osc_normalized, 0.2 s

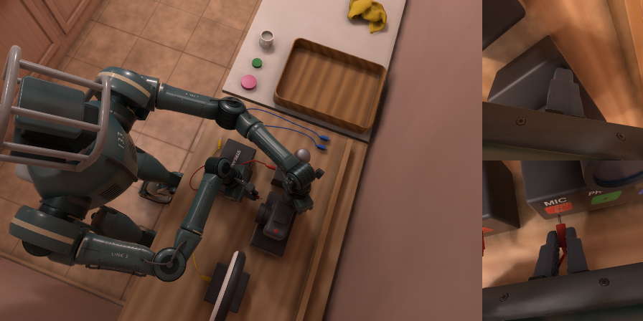R 504 112 60, 62 -1 -79, -2 -100 0, 11. L 645 114 89, 17 -18 -97, 67 -70 25, 0. Base. Camera 495 -166 1171, -6 32 -94, 94 34 5

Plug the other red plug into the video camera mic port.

[0.030, -0.003, -0.037, -0.003, 0.051, -0.013, 0.99, -0.001, -0.002, -0.049, 0.000, 0.000, 0.000, 1.00, 0.000, 0.000, 0.000]
